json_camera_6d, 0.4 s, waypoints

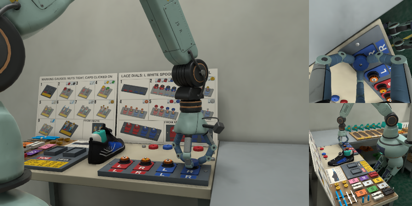R 105 171 671, 4 99 9, -98 6 -17, 33, tips 0 -24 132, 22 12 132, -22 12 132. Base. Camera 265, -4 -99 -10
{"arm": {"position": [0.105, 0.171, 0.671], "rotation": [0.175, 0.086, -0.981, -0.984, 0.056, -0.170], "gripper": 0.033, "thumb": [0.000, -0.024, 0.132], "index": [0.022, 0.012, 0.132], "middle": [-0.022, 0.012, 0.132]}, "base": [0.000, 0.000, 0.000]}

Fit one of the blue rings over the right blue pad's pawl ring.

{"arm": {"position": [0.106, 0.174, 0.672], "rotation": [0.175, 0.086, -0.981, -0.984, 0.056, -0.170], "gripper": 0.018, "thumb": [0.000, -0.020, 0.130], "index": [0.016, 0.009, 0.129], "middle": [-0.015, 0.008, 0.128]}, "base": [0.000, 0.000, 0.000]}
